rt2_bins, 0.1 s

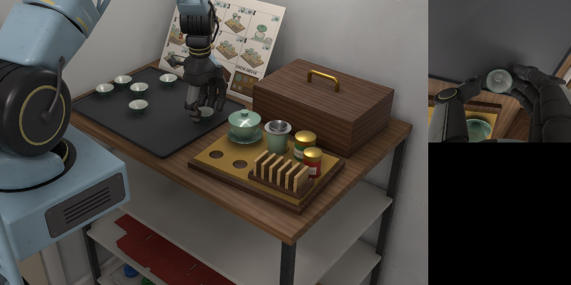R 693 283 45, 4 2 -100, 95 32 4, 55, tips 0 -41 176, 30 36 178, 0 37 178, -30 39 178. Base. Camera -198 -745 838, 56 62 -56, 73 -68 -3

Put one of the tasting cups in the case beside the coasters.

0 128 128 128 128 128 128 189 128 129 127 128 129 127 128 128 128 128 129 127 128 128 128
